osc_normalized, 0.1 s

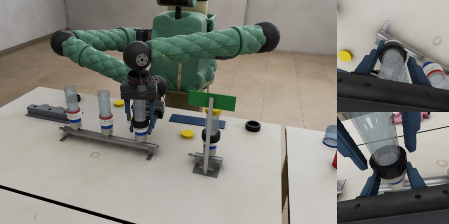R 900 133 88, 93 9 -36, 9 -100 0, 51. L 901 133 138, 0 0 -100, 30 -95 0, 65. Base. Camera 1670 494 612, -83 -28 -48, -33 95 1

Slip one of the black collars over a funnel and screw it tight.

[0.000, 0.000, 0.000, 0.000, 0.000, 0.000, 0.26, -0.001, 0.001, 0.002, -0.001, 0.002, 0.336, -0.17, 0.000, 0.000, 0.000]
